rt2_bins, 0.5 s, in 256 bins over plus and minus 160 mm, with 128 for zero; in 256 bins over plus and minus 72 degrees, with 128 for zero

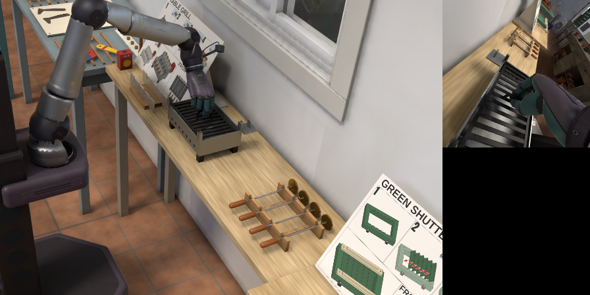R 545 -50 108, 4 4 -100, -5 -100 -4, 0, tips 17 46 123, 23 54 125, 6 49 123, -10 43 56, -22 42 51. Base. Camera -275 -1458 1171, 43 68 -59, 87 -48 8

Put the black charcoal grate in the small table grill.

0 128 128 118 128 128 128 255 128 128 128 128 128 128 128 128 128 128 128 128 128 128 128 128 128 128
